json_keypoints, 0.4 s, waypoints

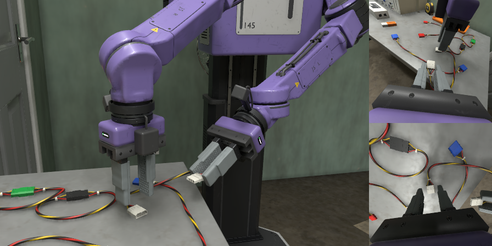R 581 -426 839, 0 0 -100, -52 85 0, 36. L 550 -301 846, 42 -76 -50, -87 -49 0, 22. Camera 1122 -460 1115, -94 20 -28, 21 98 1
{"right": {"points": [581.0, -425.6, 959.2, 595.8, -449.7, 839.3, 566.6, -401.8, 839.2]}, "left": {"points": [499.7, -210.2, 906.0, 531.9, -311.3, 846.1, 568.3, -291.0, 845.9]}}

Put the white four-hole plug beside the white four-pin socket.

{"right": {"points": [581.7, -394.0, 974.5, 608.0, -402.1, 854.3, 554.4, -386.0, 854.6]}, "left": {"points": [500.9, -209.6, 906.1, 541.3, -305.9, 846.1, 558.9, -296.3, 846.0]}}
